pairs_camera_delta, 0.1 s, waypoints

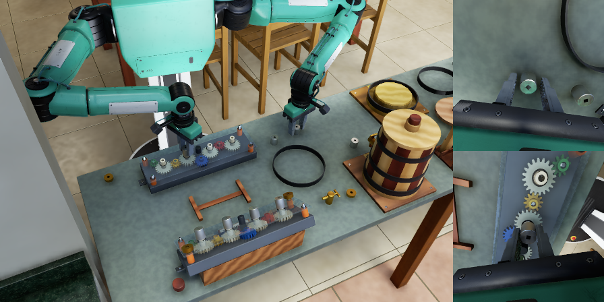R -127 -6 1384, 1 68 73, -74 -49 47, 24. L 247 -79 1541, 0 68 73, -79 45 -42, 39. Base. Camera 1092, -1 -68 -73

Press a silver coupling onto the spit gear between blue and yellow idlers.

R: position x=+0 y=+7 z=+7 rotation rx=+0.0 ry=+0.0 rz=+0.6 grip=-24 | L: position x=+0 y=+0 z=+1 rotation rx=-0.6 ry=+0.1 rz=-0.1 | base forward=+0 left=+0 turn_left=+0.0
